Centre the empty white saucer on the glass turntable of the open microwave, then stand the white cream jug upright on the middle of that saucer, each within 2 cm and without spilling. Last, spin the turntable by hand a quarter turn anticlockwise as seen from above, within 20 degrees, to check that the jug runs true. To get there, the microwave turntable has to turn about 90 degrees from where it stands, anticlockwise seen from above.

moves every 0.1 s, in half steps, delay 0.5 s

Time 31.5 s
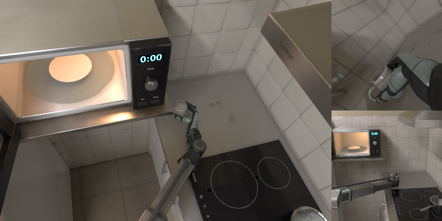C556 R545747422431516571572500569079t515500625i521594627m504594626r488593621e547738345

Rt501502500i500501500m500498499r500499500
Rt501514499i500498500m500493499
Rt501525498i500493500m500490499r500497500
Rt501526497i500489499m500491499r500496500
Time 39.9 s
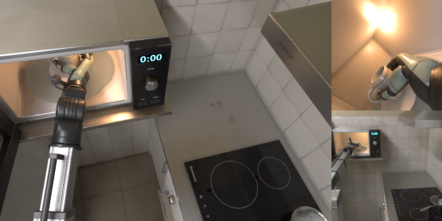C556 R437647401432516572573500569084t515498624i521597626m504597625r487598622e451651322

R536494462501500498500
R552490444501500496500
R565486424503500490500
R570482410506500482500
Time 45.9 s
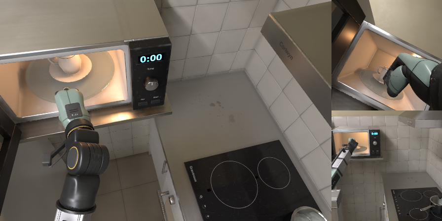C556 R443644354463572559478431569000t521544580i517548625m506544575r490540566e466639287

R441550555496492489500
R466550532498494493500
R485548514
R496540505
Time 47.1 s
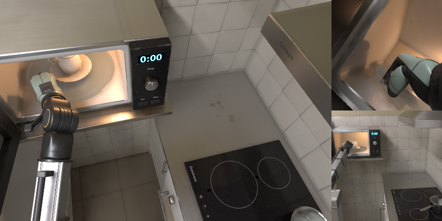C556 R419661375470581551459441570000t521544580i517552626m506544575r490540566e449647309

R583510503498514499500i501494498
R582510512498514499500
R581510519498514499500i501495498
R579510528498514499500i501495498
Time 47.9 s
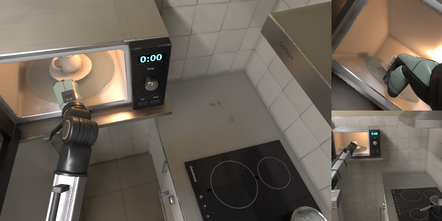C556 R440661371476580554468441574000t521544580i517549625m506544575r490540566e463647303

R549512552498512499500
R536512545
R523512530498506499500
hold
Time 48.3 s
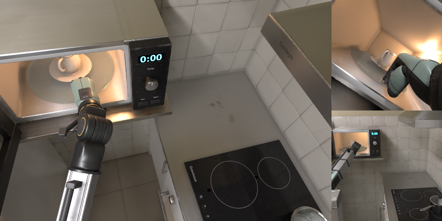C556 R452661376480581556473441576000t521544580i517547624m506544575r490540566e470646307

hold
R502510507
hold
hold
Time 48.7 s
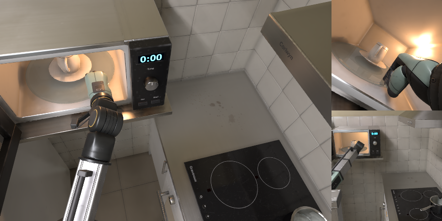C556 R460661383483581557478441577000t521544580i517548625m506544575r490540566e474646312

R501498506
R502484501
R504460488503500500500
R507438465504500501500
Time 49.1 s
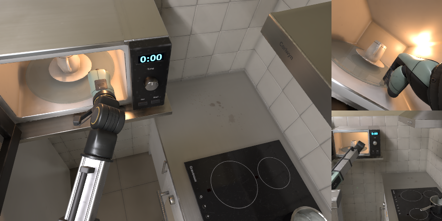C556 R460661384484581557478441578000t521544580i517549625m506544575r490540566e474646313

R510430427510498503500
R514436395514496505500i500501500
R520444374518494506500
R520450367518494506500
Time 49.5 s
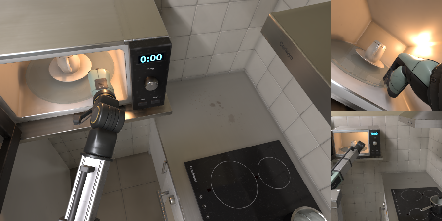C556 R461660385484581556478441578000t521544580i518546624m506544575r490540566e474644313

R519454372518494506500
R517458382516496505500
R513468407515496504500
R507476435
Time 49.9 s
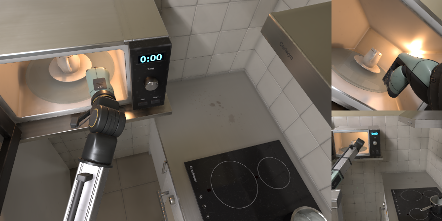C556 R462650374482578560478437574000t521544580i518545623m506544575r490540566e476639299

R504488465
hold
hold
hold
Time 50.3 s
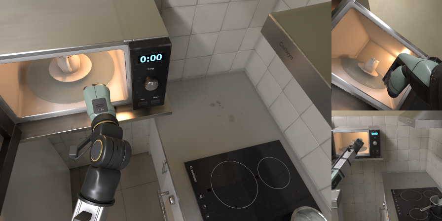C556 R465643356478572566478430568000t521544580i518544623m506544575r490540566e479639284

hold
Rt500501502i499505502
Rt499499516i498517504m499501511r500499505
Rt497482538i497540505m498514535r499502526
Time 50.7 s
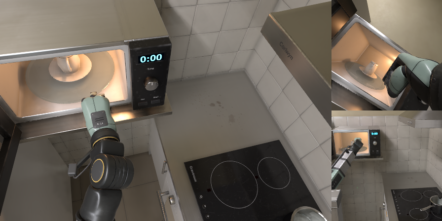C556 R466640348477568569478427565000t521543580i518544623m506544575r490540566e480639276

Rt494454541i501550501m498537547r497529551
Rt496449527i504546497m499558538r497557550
Rt497461508i503523497m499551518r499559530
Rt499481498i504514496m500529503r500542506
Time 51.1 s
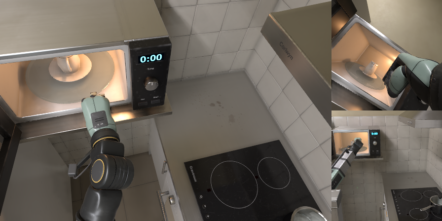C556 R466640348477569569478427565000t521544581i518546624m506544575r490540566e480639276

Rt500492498m500511499
Rr500509498
hold
Ri500501500
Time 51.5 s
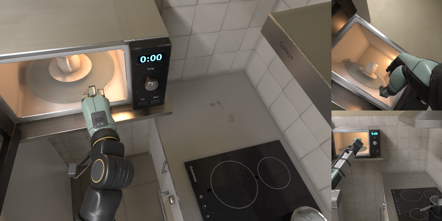C556 R466640348477569569478427565076t516500625i518596627m504587625r487576622e480639276

hold
hold
hold
hold
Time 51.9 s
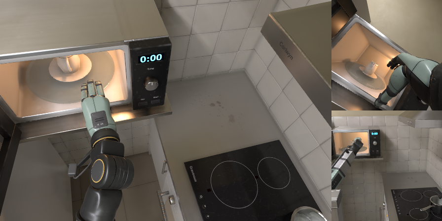C556 R466640348477569569478427565096t515488623i521605624m504606625r488605622e480639276

hold
hold
hold
hold
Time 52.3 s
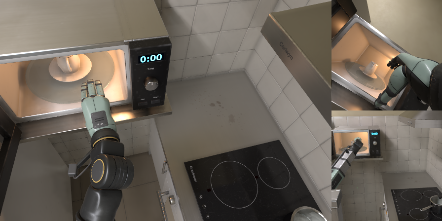C556 R466640348477569569478427565096t515488623i521606624m504606625r488607622e480639276

hold
hold
hold
hold
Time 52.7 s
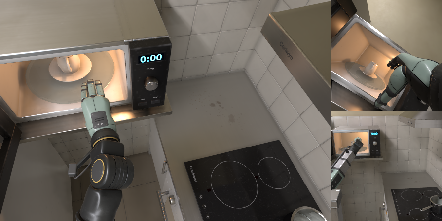C556 R466640348477569569478427565096t515488623i521606624m504606625r488607622e480639276

hold
hold
hold
hold
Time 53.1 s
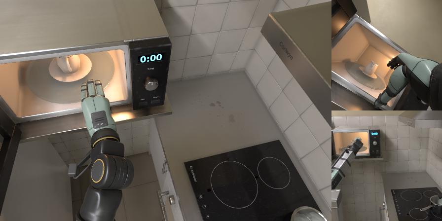C556 R466640348477569569478427565096t515488623i521606624m504606625r488607622e480639276

hold
hold
hold
hold
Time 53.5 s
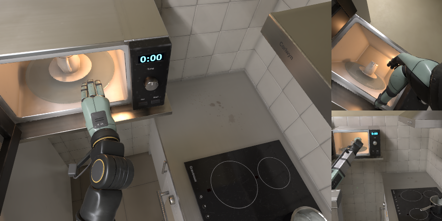C556 R466640348477569569478427565096t515488623i521606624m504606625r488607622e480639276

hold
hold
hold
hold
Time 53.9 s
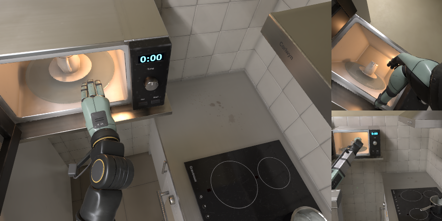C556 R466640348477569569478427565096t515488623i521606624m504606625r488607622e480639276

hold
hold
hold
hold
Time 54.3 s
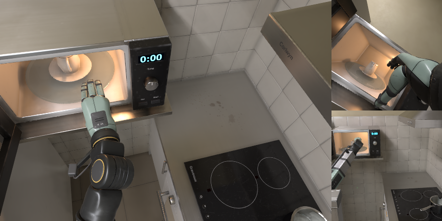C556 R466640348477569569478427565096t515488623i521606624m504606625r488607622e480639276

done
